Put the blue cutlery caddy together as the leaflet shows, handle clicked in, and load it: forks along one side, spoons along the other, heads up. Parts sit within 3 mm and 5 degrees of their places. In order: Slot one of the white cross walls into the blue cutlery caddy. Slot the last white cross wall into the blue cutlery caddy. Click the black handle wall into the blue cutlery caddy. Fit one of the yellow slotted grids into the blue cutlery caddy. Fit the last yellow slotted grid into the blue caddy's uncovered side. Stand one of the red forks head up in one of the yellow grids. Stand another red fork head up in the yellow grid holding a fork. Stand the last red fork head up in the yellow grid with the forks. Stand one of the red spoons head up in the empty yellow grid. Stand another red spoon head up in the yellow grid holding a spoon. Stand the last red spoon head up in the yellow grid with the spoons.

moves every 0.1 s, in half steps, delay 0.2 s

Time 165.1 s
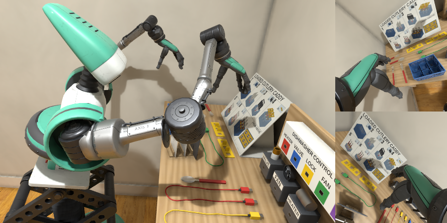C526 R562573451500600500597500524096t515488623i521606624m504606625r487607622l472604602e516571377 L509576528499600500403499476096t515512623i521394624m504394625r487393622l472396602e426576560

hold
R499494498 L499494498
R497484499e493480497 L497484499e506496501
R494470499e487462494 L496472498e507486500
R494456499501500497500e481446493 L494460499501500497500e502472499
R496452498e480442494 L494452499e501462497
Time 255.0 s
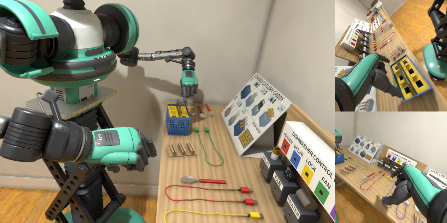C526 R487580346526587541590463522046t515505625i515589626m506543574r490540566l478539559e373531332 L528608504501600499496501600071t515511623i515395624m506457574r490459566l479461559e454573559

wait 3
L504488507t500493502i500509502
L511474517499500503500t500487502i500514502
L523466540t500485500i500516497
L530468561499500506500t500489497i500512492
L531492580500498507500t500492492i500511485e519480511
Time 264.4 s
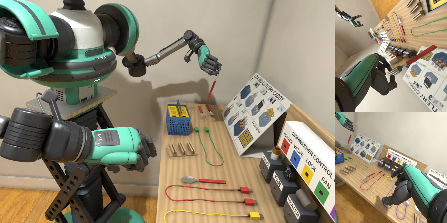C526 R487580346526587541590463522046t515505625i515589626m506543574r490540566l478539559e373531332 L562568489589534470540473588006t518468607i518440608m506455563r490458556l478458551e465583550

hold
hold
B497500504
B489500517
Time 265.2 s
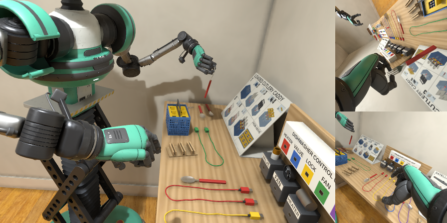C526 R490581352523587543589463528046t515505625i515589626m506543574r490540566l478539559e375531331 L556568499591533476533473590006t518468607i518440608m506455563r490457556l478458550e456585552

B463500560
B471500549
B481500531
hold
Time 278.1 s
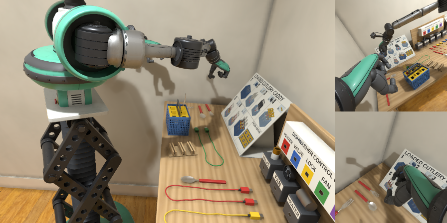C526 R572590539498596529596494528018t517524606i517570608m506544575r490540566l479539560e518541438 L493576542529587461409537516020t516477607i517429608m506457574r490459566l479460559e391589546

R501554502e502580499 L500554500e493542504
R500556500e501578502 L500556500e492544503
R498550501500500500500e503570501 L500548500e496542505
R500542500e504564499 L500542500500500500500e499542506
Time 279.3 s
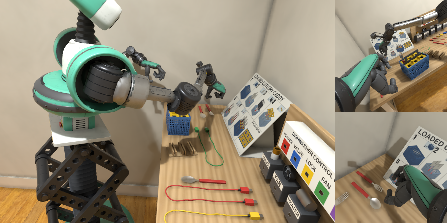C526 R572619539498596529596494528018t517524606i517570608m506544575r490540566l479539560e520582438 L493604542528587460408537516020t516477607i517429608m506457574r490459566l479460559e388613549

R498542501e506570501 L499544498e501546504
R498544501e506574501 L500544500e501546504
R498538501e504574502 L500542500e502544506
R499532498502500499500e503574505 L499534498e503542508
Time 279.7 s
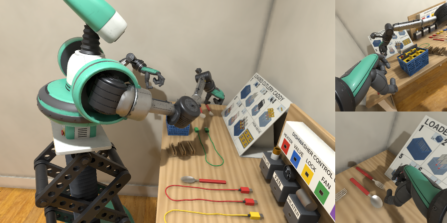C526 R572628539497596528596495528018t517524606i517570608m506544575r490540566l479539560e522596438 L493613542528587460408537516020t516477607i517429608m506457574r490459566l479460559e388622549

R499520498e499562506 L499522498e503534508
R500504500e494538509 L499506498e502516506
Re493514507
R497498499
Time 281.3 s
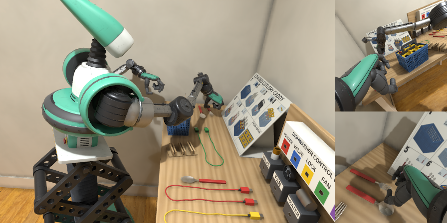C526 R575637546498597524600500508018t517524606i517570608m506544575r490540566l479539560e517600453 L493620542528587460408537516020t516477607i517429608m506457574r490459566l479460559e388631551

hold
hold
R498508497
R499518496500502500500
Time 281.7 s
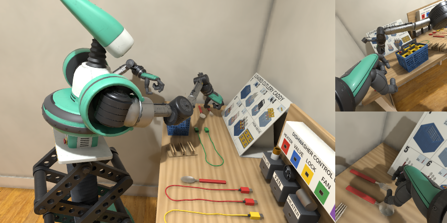C526 R575637546498597524600500508018t517524606i517570608m506544575r490540566l479539560e517600453 L493620542528587460408537516020t516477607i517429608m506457574r490459566l479460559e388631551

R498530494e506504491
R499536496e508500490
R499536496e506502491
R501532497e502504496
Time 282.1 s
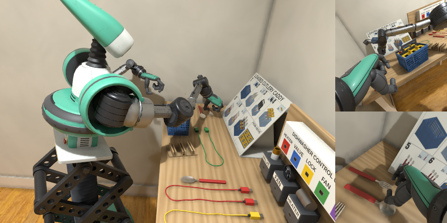C526 R575641545498597524600500507018t517524606i517570608m506544575r490540566l479539560e518601453 L493620542528587460408537516020t516477607i517429608m506457574r490459566l479460559e388631551

R500522500e502502499
R500514500e500498500
Re500498500
hold
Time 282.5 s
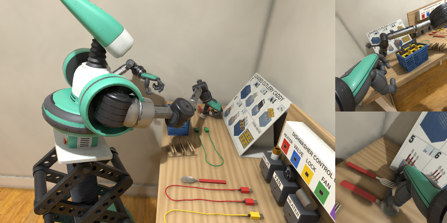C526 R575647545498597524600500507018t517524606i517570608m506544575r490540566l479539560e519602451 L493620542528587460408537516020t516477607i517429608m506457574r490459566l479460559e388631551

hold
R500500500
hold
R500502500
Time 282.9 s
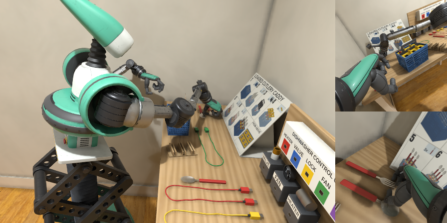C526 R575647545498597524600500507018t517524606i517570608m506544575r490540566l479539560e519601451 L493620542528587460408537516020t516477607i517429608m506457574r490459566l479460559e388631551

R500504500
hold
hold
hold
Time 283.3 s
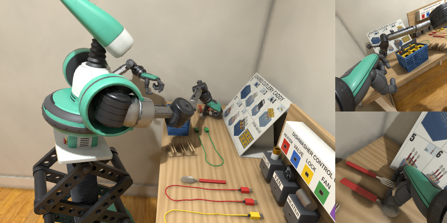C526 R575648545498597524600500507018t517524606i517570608m506544575r490540566l479539560e518601452 L493620542528587460408537516020t516477607i517429608m506457574r490459566l479460559e388631551

R499504498e505494497
Re506492498
R500504500
Rt499500500
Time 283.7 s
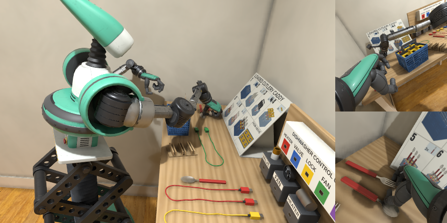C526 R575648545498597524600500507018t517524606i517570608m506544575r490540566l479539560e519601451 L493620542528587460408537516020t516477607i517429608m506457574r490459566l479460559e388631551

R500504500
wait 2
R500506500
R500508500t499501500
Re503498498
Ri499500500
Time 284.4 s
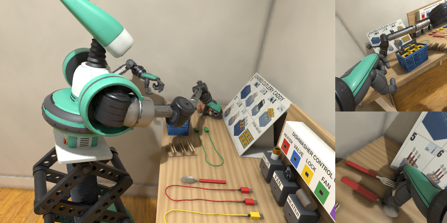C526 R575648545498597524600501507018t517524606i517570608m506544575r490540566l479539560e519600451 L493620542528587460408537516020t516477607i517429608m506457574r490459566l479460559e388631551

hold
hold
Rt500503500i500497500
Rt501505500i501495500
hold
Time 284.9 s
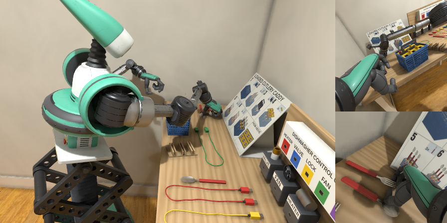C526 R575648545498597524600501507017t517524606i517570608m506544575r490540566l479539560e519599451 L493620542528587460408537516020t516477607i517429608m506457574r490459566l479460559e388631551

Ri501495500
Ri500495500
Rt500503500i500495500
Rt500504500i501495500
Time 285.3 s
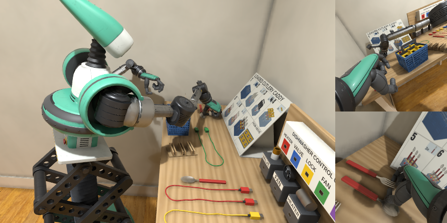C526 R574648545497597524600501507012t518526607i518565608m506544575r490540566l479539560e519599451 L492620542528587460409537516020t516477607i517429608m506457574r490459566l479460559e388631551

Rt500504500i501495500
Rt499501499i500498499
Rt500505498i501495497m500500497r500500498l500500498
Rt500510496i501491495r500500497
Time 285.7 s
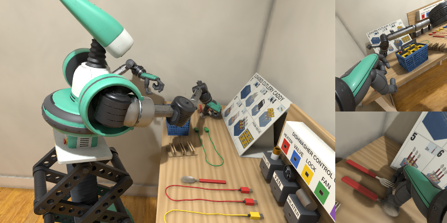C526 R574648545498597524600501507007t518529607i519560608m506544575r490540566l479539560e519600451 L493620542528587460408537516020t516477607i517429608m506457574r490459566l479460559e388631551

Rt501511495i502490494m500500497l501500497
Rt501511495i502488494m500500497r500500497
R502502499t501511495m500500497r500500497l501501497
R502496499m500500497r500500497
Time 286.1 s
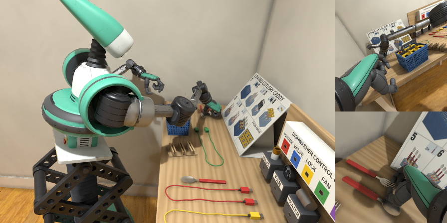C526 R574649545498597524600500507005t518531606i518560607m506544572r490540564l479539558e519600451 L493620542528587460408537516020t516477607i517429608m506457574r490459566l479460559e388631551

R503486501m500500497r500500497l500500498e508484497
R502474499t500509495i502490495m500500497r500500497l500500498e509476496
R502462499t499505497i501493497m500500497l500500498e511472495
R499456498t499504498i501494498m500500497r500501497l500501498e511468495
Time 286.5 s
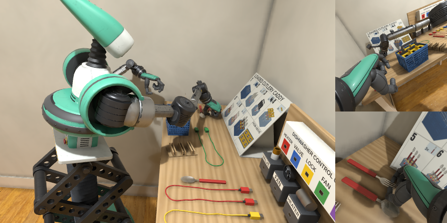C526 R575648545498597524600500507005t518531607i518560608m506544568r490540560l479540555e520599451 L493620542528587460408537516020t516477607i517429608m506457574r490459566l479460559e388631551

R500452500m500500497l500501498e512464497
R500448500t500504497i501493497m500501498e511462495
R500458500r499501499l500501499e508470497
R500470500e504476499
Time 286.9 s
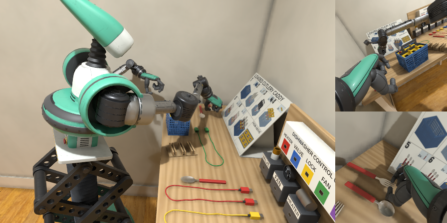C526 R575639545498597524600500507005t518531607i518560609m506544564r490541557l479541552e522592450 L493620542528587460408537516020t516477607i517429608m506457574r490459566l479460559e388631551

R500486500
Rr500502499
hold
hold
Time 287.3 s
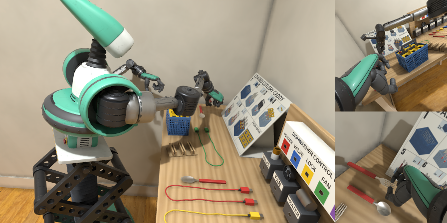C526 R575633545498597524600500507006t518531607i518560609m506545563r490541556l478542551e524587450 L493620542528587460408537516020t516477607i517429608m506457574r490459566l479460559e388631551

R501488497497496495500
R502476496490490488500
R505458492481480479500
R504444488475474473500
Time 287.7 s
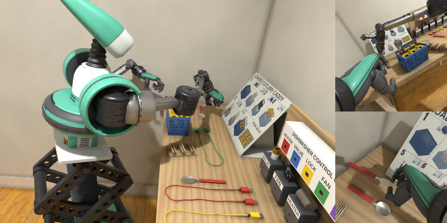C526 R575632544500597522600498509006t518531607i518560609m506545563r490543556l478542551e524587450 L493620542528587460408537516020t516477607i517429608m506457574r490459566l479460559e388631551

R501434483470470469500
R496432479468468466500
R488432474467466464500
R483430470466466462500e519452464
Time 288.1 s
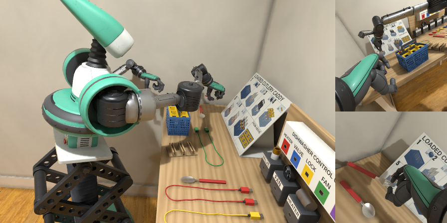C526 R576621541517598506594482529006t518531607i518560609m506545563r490543556l478542551e525582448 L493620542528587460408537516020t516477607i517429608m506457574r490459566l479460559e388631551

R474432467466466462500
R468432461464466464500t500505497i502492496
R461436459464466464500t500506496i502491495
R457440456465466465500t500508496i502490495
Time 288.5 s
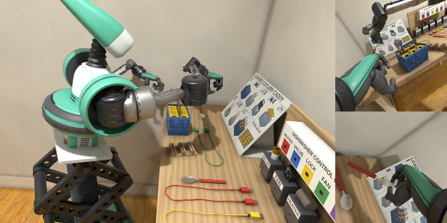C526 R573606534543590490577469556006t518531607i518560609m506545563r490543556l478542551e529573441 L493620542528587460408537516020t516477607i517429608m506457574r490459566l479460559e388631551

R452444455467466467500t501509495i502489494e508448450
R447448456467468467500t501510494i502488493
R442452454468468466500i502487493
R438458452468468466500
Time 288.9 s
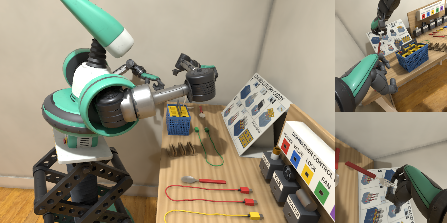C526 R565594525567572484552469579006t518531607i519560608m506545563r490543556l478542551e532563430 L493620542528587460408537516020t516477607i517429608m506457574r490459566l479460559e388631551

R433460448468468466500t500511494i502488494
R428464449465468465500e490452452
R422470450465468465500
R422476453467468467500
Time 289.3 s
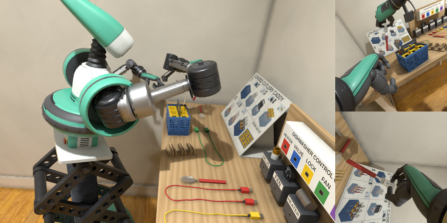C526 R552584515586549488525479594005t518531607i518559608m506545563r490543556l478542551e532555419 L493620542528587460408537516020t516477607i517429608m506457574r490459566l479460559e388631551

R428486459470470469500
R437492465475474473500
R454496477481482481500
R470500486488488489500e492484491
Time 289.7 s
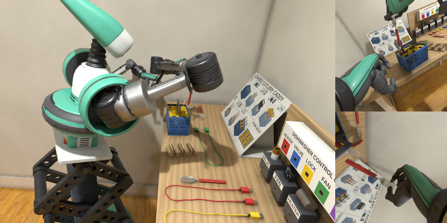C526 R538579506597526500501497600005t518531607i518559608m506545563r490543556l478542551e530547410 L493620542528587460408537516020t516477607i517429608m506457574r490459566l479460559e388631551

hold
R496500498t501507495i502492496
Rt500504497i501494498m500501499
hold
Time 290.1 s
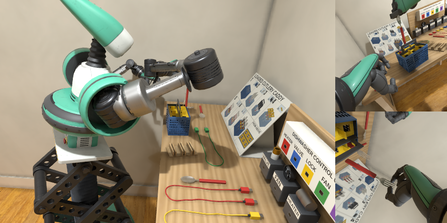C526 R532579504598519506493505600005t518531607i518559608m506545563r490543556l478542551e529544408 L493620542528587460408537516020t516477607i517429608m506457574r490459566l479460559e388631551

R498500501i501495498
R493504500t500503497
R486510500m500499501r500500501
R483518499501500497500t499502498i500495498m500499502
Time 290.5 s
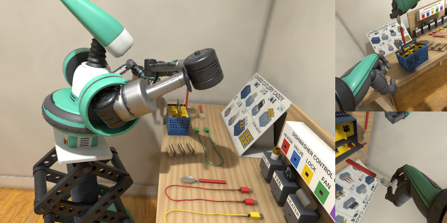C526 R532579504598519506493505600006t518531607i518560609m506546562r490543556l478542551e529544408 L493620542528587460408537516020t516477607i517429608m506457574r490459566l479460559e388631551

R484522498r500500502l501499501
R490522499m500500502
R497518499r500499501l500499502
R500510500m500500502r500499501l500500501
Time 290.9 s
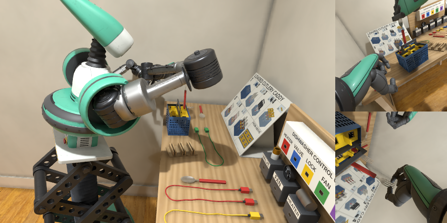C526 R529583504598518506493505600006t518531607i518560609m506545564r490543557l478541552e529545411 L493620542528587460408537516020t516477607i517429608m506457574r490459566l479460559e388631551

R500504500l500500501
hold
Rt500501498r500500501
hold
R499500498501498502500
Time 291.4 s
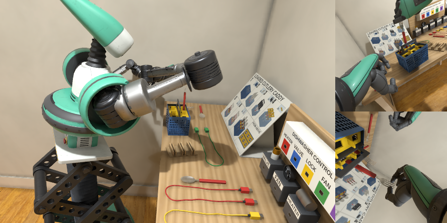C526 R529585504598518505494505600006t518531607i518560609m506545566r490542558l478541553e529546412 L493620542528587460408537516020t516477607i517429608m506457574r490459566l479460559e388631551

R498504497i501496498
R499510496503498501500
R499518496
R499526498
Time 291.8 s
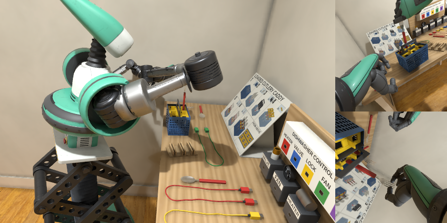C526 R529585504598519506493504600006t518531607i518560609m506545566r490542559l478541553e529546411 L493620542528587460408537516020t516477607i517429608m506457574r490459566l479460559e388631551

R500532500e503508512
R500542500e504512517
R500550500e506516520
R500558500
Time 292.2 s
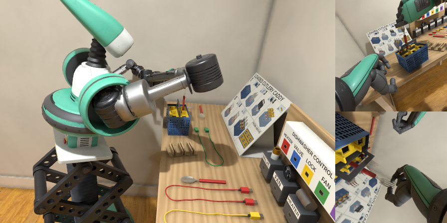C526 R529590503598518507492503600006t518531607i518560609m506545566r490542559l478541553e530549413 L493620542528587460408537516020t516477607i517429608m506457574r490459566l479460559e388631551

R500558500
R497554499
R499542498
R500528500
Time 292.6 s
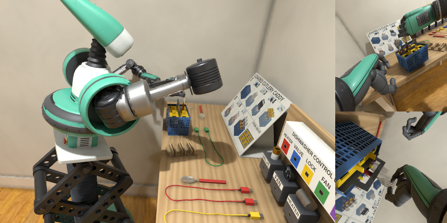C526 R529601503598518507492503600006t518531607i518560609m506545566r490542559l478541553e532553417 L493620542528587460408537516020t516477607i517429608m506457574r490459566l479460559e388631551

R500518500
hold
hold
hold
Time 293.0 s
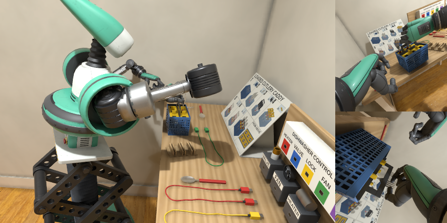C526 R529608504598518507492503600006t518531607i518560609m506545566r490542559l478541553e533557420 L493620542528587460408537516020t516477607i517429608m506457574r490459566l479460559e388631551

Rt499501500i500498499
Rt499500500i500499500
Rt500499500i500501500
Rt500498500i500502500
Rt500497499i500502499
Rt500497500i500503500
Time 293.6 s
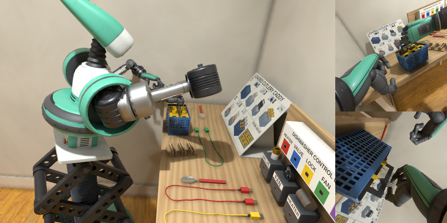C526 R529608503598518507492503600007t518530607i518561609m506545566r490542559l478541553e533557420 L493620542528587460408537516020t516477607i517429608m506457574r490459566l479460559e388631551

Rt499492500i499509499m500499503r500500502l500500502
Rt499495500m500499505r500499505l500500503
Rm500500506
Rm500500505r500498503
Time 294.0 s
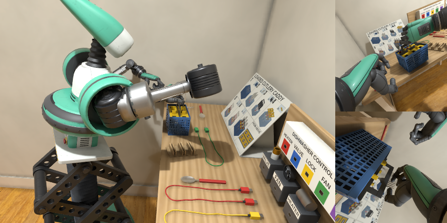C526 R529608503598518507492503600014t518526607i518565609m506544567r490542560l478541554e533557420 L493620542528587460408537516020t516477607i517429608m506457574r490459566l479460559e388631551

R497500499r500500502l500500502
R492498498r500500502
R483494499m500500501
R475486498e493490514
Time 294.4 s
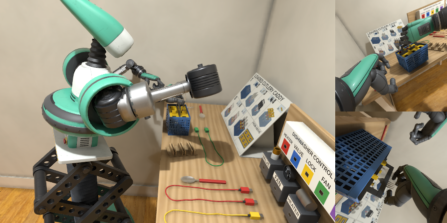C526 R529608503598518507492503600020t517522606i517571608m506544573r490540564l478541557e533557420 L493620542528587460408537516020t516477607i517429608m506457574r490459566l479460559e388631551

R473470499499500503500l501498502e493480504
R479448501501498504500e492476488
R495428510498496516500l500499501e496468457
R513416520497494533500
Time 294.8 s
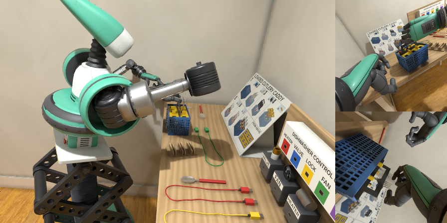C526 R524606503598519507492503600020t517522606i517571608m506544574r490541566l478540558e532556422 L493620542528587460408537516020t516477607i517429608m506457574r490459566l479460559e388631551

R530406531496490548500
R538408537496486560500l501500500
R544416543497484564500
R548430548495482565500
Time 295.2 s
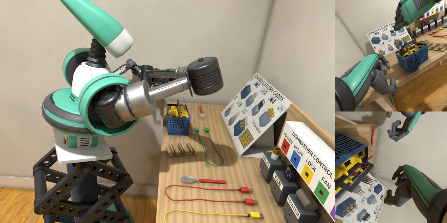C526 R526590507592538510488503599020t517522606i517571608m506544574r490540566l478539559e531550410 L493620542528587460408537516020t516477607i517429608m506457574r490459566l479460559e388631551

R550448551493482566500
R553466552493482566500
R553492556494484564500
R555518559492488560500
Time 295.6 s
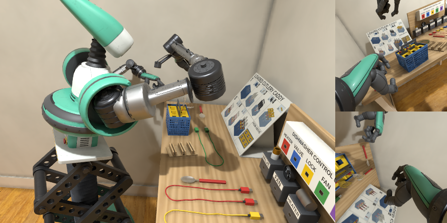C526 R534577517564575517475499597020t517522606i517571608m506544574r490540566l479539559e532552405 L493620542528587460408537516020t516477607i517429608m506457574r490459566l479460559e388631551

R547532553492490550500e504540576
R533532540495494537500e499530553
R519522521499498520500
R507508507
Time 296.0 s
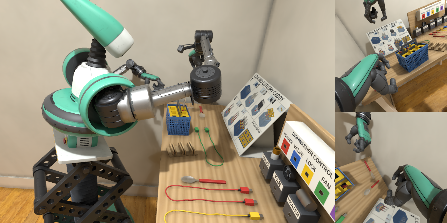C526 R543579528526595516468493594020t517522606i517571608m506544574r490540566l479539559e534560419 L493620542528587460408537516020t516477607i517429608m506457574r490459566l479460559e388631551

hold
hold
hold
B501502503
